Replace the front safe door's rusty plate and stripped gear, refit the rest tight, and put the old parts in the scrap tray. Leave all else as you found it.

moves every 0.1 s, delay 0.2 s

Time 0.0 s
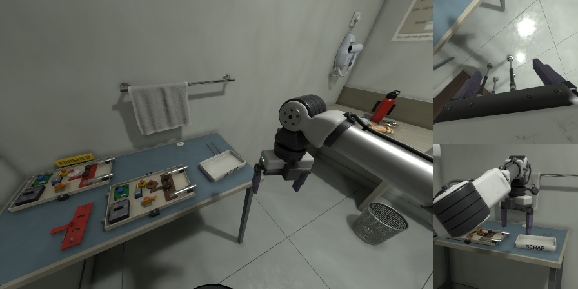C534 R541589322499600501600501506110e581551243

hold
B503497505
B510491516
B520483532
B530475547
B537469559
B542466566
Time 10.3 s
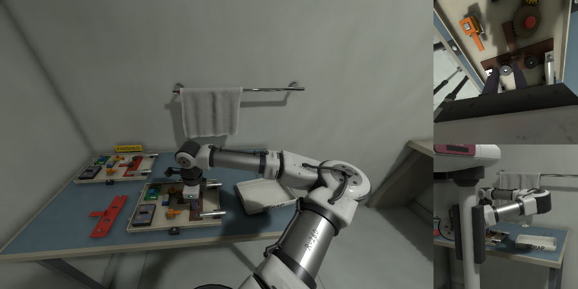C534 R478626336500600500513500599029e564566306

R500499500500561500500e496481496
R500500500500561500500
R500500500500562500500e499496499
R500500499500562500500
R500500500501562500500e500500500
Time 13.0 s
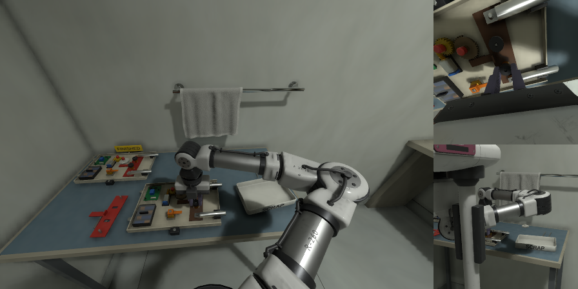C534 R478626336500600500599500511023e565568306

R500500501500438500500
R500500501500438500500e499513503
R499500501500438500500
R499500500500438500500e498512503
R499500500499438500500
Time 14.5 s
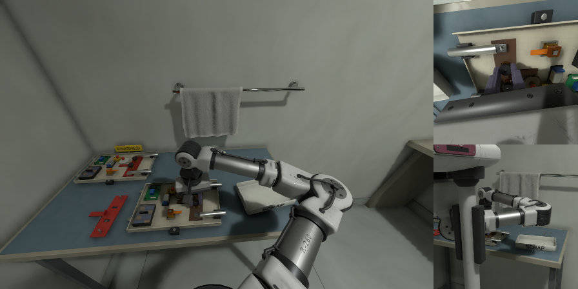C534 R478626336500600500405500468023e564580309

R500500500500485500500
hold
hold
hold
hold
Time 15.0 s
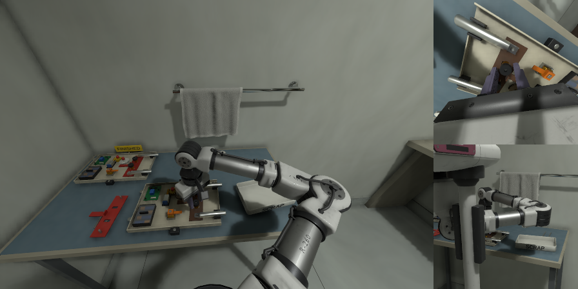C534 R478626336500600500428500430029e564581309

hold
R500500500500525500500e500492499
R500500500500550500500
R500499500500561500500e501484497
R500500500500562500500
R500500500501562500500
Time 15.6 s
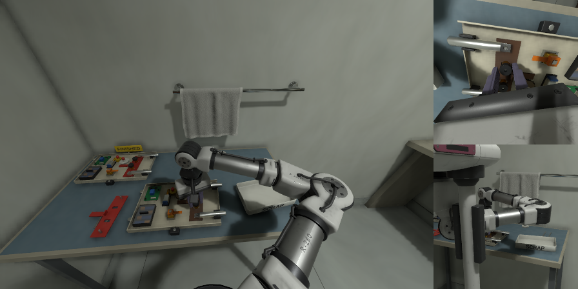C534 R478626336500600500405500469029e564579309

R500500500501562500500e500486497
R500500500500562500500
R500500500500562500500e499483497
R500500500500562500500
R500500500500562500500e499482496
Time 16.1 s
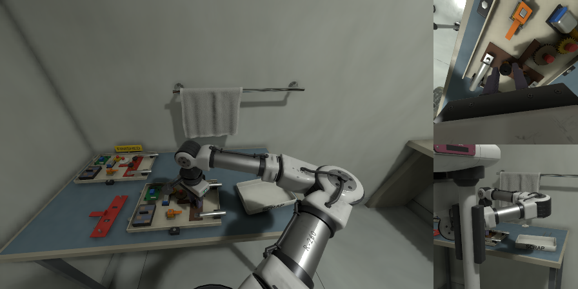C534 R478626336500600500431500572029e565571307

R500500500500562500500
R500500500500562500500e498482496
R500500500500562500500
R500500500501562500500e497481495
R500500500501562500500
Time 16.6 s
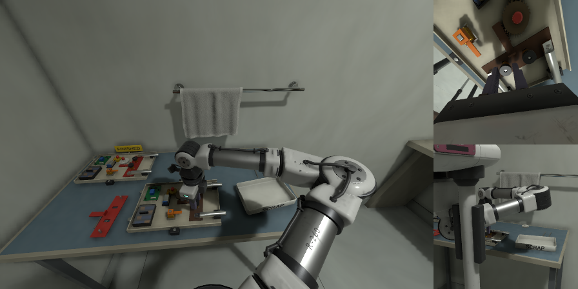C534 R478626336500600500535500594029e564563305

R500500499500561500500e499497499
R500500500500561500500
R500500500500562500500e500502501
R500499500500562500500e500501500
R500500500500562500500e500501500
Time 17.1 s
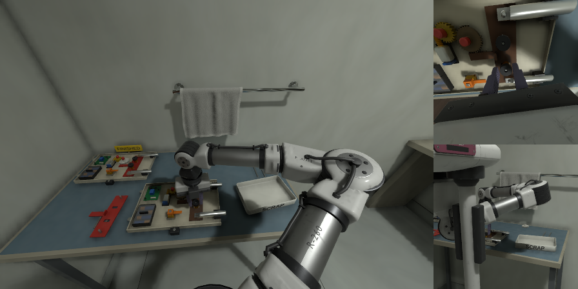C534 R478626336500600500598500521029e563557304

R501500500501562500500e500505501
R500500500501562500500
R500500500500562500500
R500500500500558500483e495480495
R500500500500537500500
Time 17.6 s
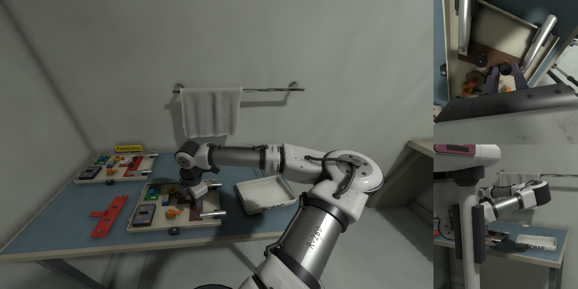C534 R478626336500600500552500414029e563558304

R500500500500514500500
hold
R500500500
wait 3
R500500500500475500500
R500500500500450500500e505517504
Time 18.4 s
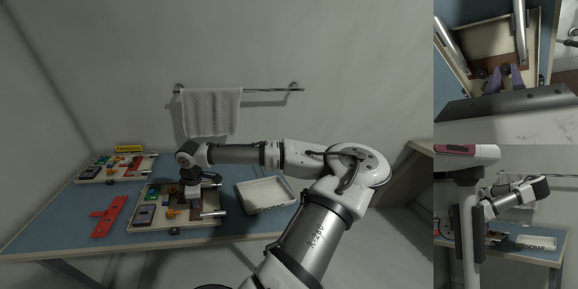C534 R478626336500600500510500401022e562552303

R500500500500439500500
R500500500500439500500e503519505
R500500500499439500500
R500500500499438500500e503517504
R500500500499438500500
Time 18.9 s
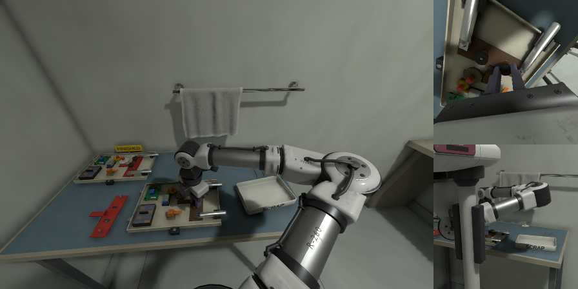C534 R478626336500600500578500437022e564560305

R500500500499438500500e501516504
R500500500499438500500
R500500500499438500500e500515504
R500500500500438500500
R500500500500438500500e499513503
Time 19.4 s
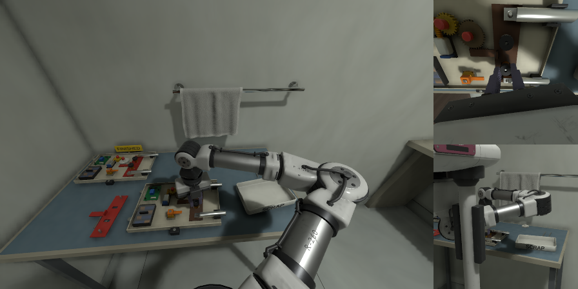C534 R478626336500600500595500532022e565569307

R500500500499438500500
R500500500499438500500e498511503
R500500500499438500500
R500500500499438500500e498512503
R500500500499438500500
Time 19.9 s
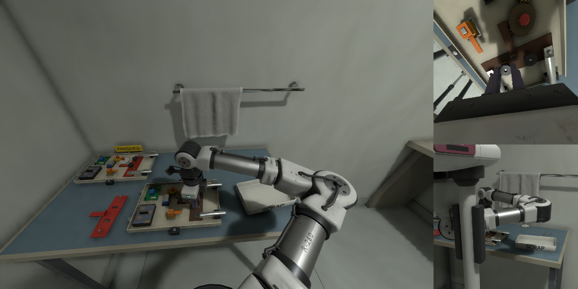C534 R478626336500600500501500600022e565576308

R500500500499438500500e499503501
R500500500499438500500e500492499
R500500500499438500500e500492499
R500500500499438500500
R500500500499438499500e498508503
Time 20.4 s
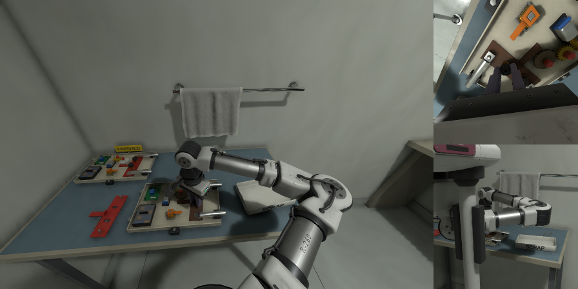C534 R478626336500600500410499544022e564579309

R500500500499438499500e498493501
R500500500500442500510e499491499
R500500500500463500507
hold
hold
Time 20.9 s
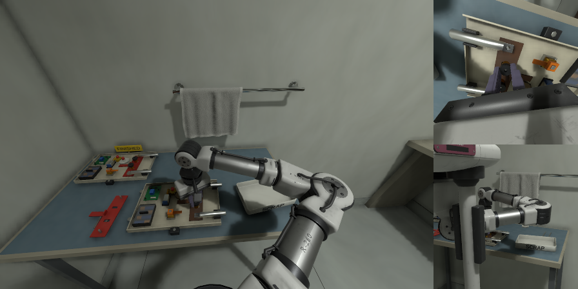C534 R478626336500600500414500448022e565579309

R500500500500500500500
hold
hold
hold
R500500500500525500500e500493499
R500500500500550500500
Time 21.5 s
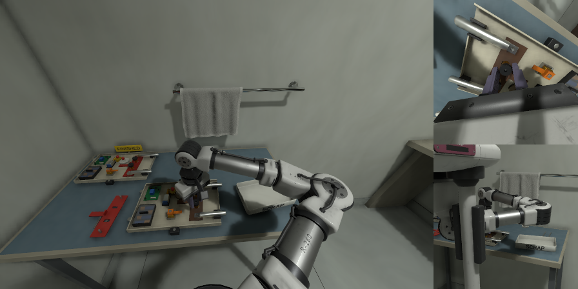C534 R478626336500600500428500431029e564579309

R500500500500561500500e499485498
R500500500500561500500
R501500500500562500500e499485497
R500500500501562500500
R500500500501562499500e500483497
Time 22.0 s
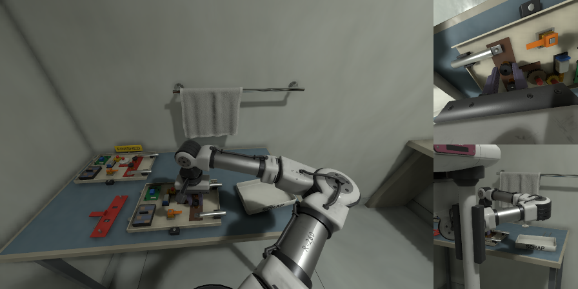C534 R478626336500600500401500513029e565574308

R500500500500562500500
R500500500500562500500e500483496
R500500500500562500500
R500500500500562500500e498480495
R500500500500562500500
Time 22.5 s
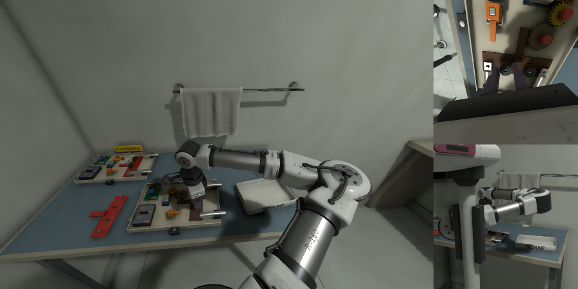C534 R478626336500600500469500595029e564566306

R500500500501561500500
R500500500501561500500
R500500500500562500500e499496499
R500500500500562500500
R500500500500562500500e500502501
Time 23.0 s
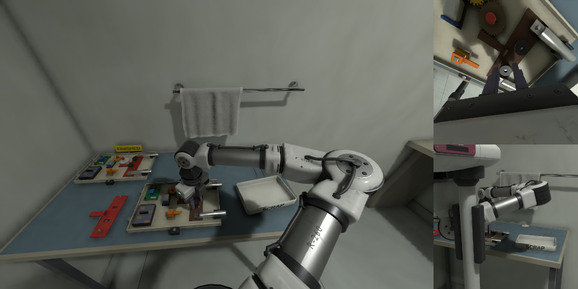C534 R478626336500600500572500570029e563557304

R500500500501562500500e501501500
R500500500501562500500
R500500500500562500500e500501500
R500499500500562500500
R500500500500562500500e501504501
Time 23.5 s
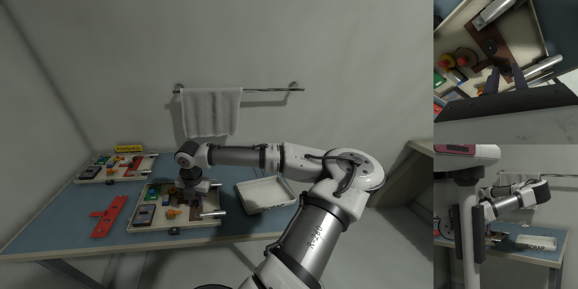C534 R479626336500600500594500465029e563556304

R500500500501562500500e501502500
R500500500501557500483
R500500500500537500500
hold
R500500500500502500500
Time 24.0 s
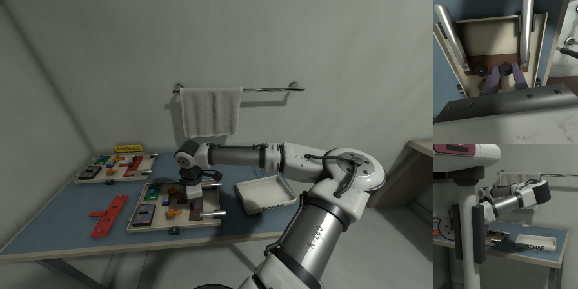C534 R478626336500600500516500401029e563556304

hold
R500500500
hold
hold
hold
hold
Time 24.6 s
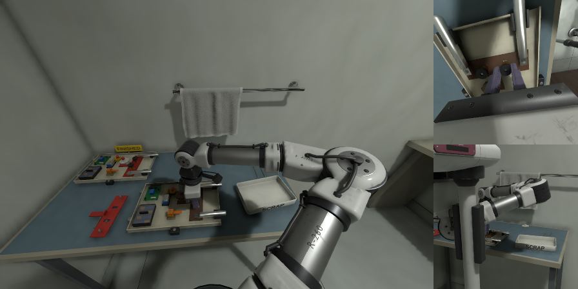C534 R478626336500600500510500401023e563555304

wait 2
R500500500500475500500
R500500500500450500500e503516504
R500500500500439500500
R500500500499439500500e503519505
R500500500499439500500e503517504
R500500500499438500500
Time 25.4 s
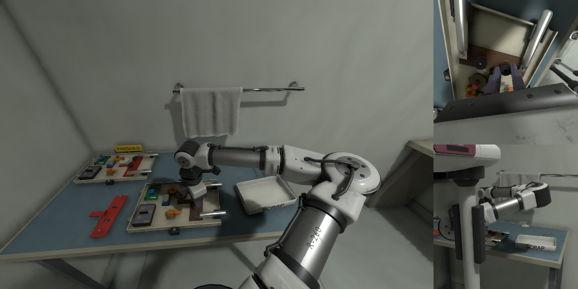C534 R478626336500600500562500422022e564561305

R500500500500438500500e500516504
R500500500499438500500
R500500500499438500500e501514503
R500500500499438500500
R500500500500438500500e499513503
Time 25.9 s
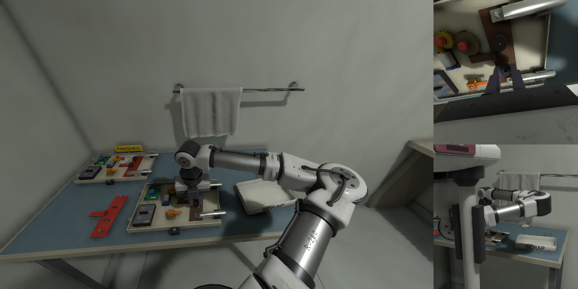C534 R478626336500600500598500521022e565570307

R500500500499438500500
R500500500499438500500e501514502
R500500500499438500500
R500500500499438500500e499510502
R500500500499438500500
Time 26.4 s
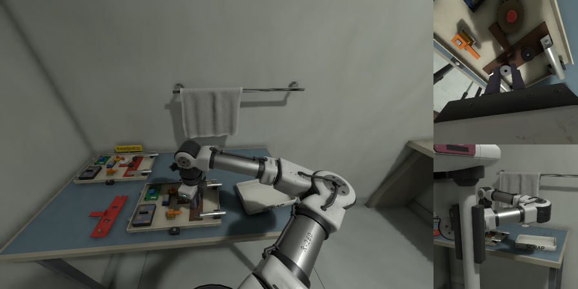C534 R478626336500600500523500597022e564577309

R500500500499438500500e500492499
R500500500499438500500e500491499
R500500500500438500500
R500500500500438500500e498509502
R500500500499438500500e501494499
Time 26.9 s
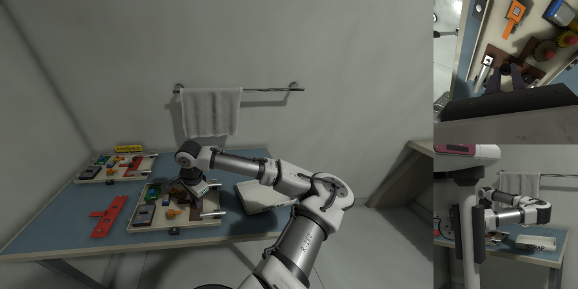C534 R478626336500600500422500563022e565579309

R500500500500438500500e500488498
R500500500500438500500
R500500500500442500510e498508502
R500500500500463500507
R500500500500486500500
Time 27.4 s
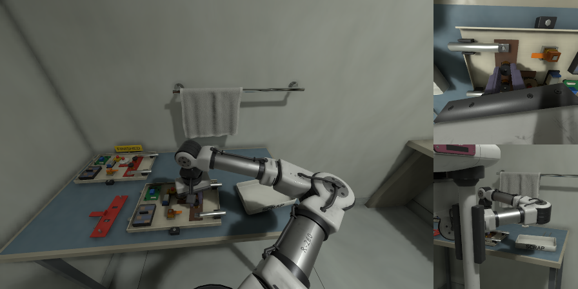C534 R478626336500600500409500458022e565579309

hold
hold
hold
hold
hold
R500500500500525500500
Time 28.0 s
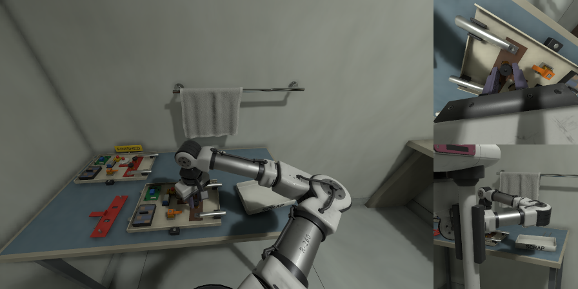C534 R478626336500600500428500431029e564581309

R500500500500550500500e499489499
R500500500500561500500
R500500500501561500500e501486497
R500500500501562500500
R500500500500562500500e501486497
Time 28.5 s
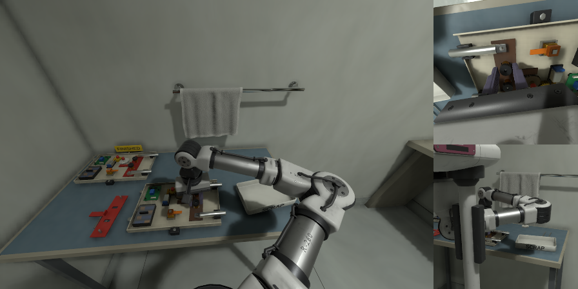C534 R478626336500600500402500480029e564577309

R500500500500562500500
R500500500500562500500e499484497
R500500500500562500500
R500500500501562500500e499483496
R500500500501562500500
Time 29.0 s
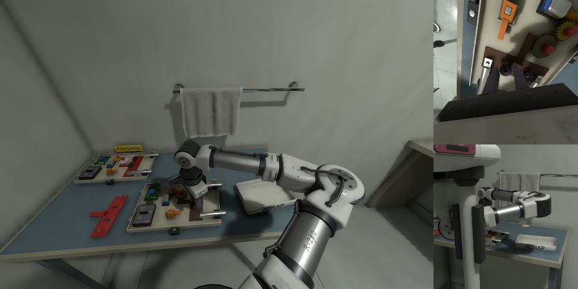C534 R478626336500600500439500580029e565570307

R500500500500562500500e498481496
R500500500500562500500
R500500500500562500500e497480495
R500500500500562500500
R500500500501562500500e498495499
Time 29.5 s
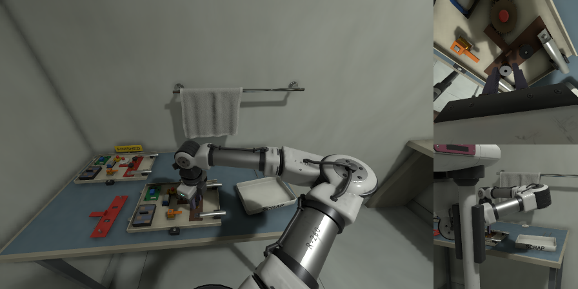C534 R478626336500600500555500583029e564561305

R500500500501562500500
R500500500500562500500e500498499
R500499500500562500500e502503500
R500500500501558500483
R500500500501537500500
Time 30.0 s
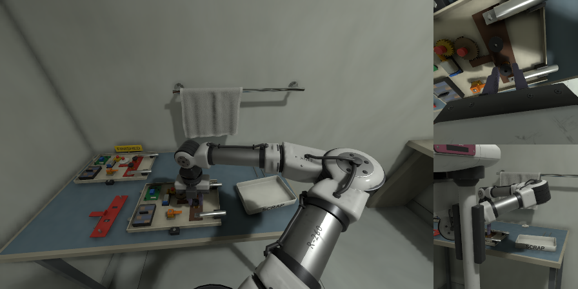C534 R478625336500600500599500486029e563556304

R500500500500514500500
hold
hold
hold
hold
